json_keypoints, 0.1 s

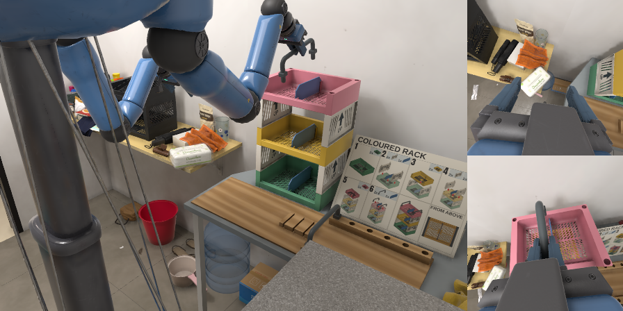R 743 -89 1367, 75 1 -66, 2 -100 1, 17. L 592 361 1172, 64 9 -77, 14 -99 0, 94. Base. Camera -412 -775 1624, 68 58 -45, 65 -76 0
{"right": {"points": [652.6, -90.4, 1445.5, 742.7, -70.7, 1366.5, 743.4, -107.9, 1366.7]}, "left": {"points": [515.2, 350.9, 1263.4, 599.7, 304.9, 1171.8, 583.8, 417.8, 1171.5]}, "base": [0.0, 0.0, 0.000]}

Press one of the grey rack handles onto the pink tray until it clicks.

{"right": {"points": [684.0, -42.3, 1449.2, 769.0, -31.1, 1364.7, 769.4, -51.3, 1364.8]}, "left": {"points": [515.3, 351.0, 1263.3, 599.7, 305.0, 1171.7, 584.0, 417.9, 1171.4]}, "base": [-0.1, -0.1, 0.000]}
